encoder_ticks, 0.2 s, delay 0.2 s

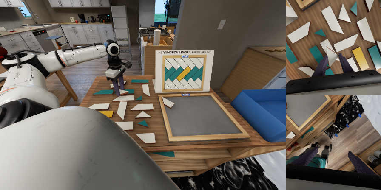R joints -7 138 40 121 -36 85 -131, 299 -222 308, 0 0 -100, 0 -100 0, 128. L joints 112 92 -109 105 90 -93 -48, 357 503 98, 0 1 -100, -88 -47 0, 46. Torso joints 398. Base. Head 46 42. Camera 128 60 494, 52 53 -67, 72 -70 0
1973,3614,2498,3424,1635,3015,556,128,3319,3090,812,3243,3070,985,1499,46,398,0,0,2048,2569,2526

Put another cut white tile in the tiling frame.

1974,3613,2498,3423,1636,3016,556,128,3286,2908,808,3277,3120,1048,1620,37,397,0,0,2048,2569,2526
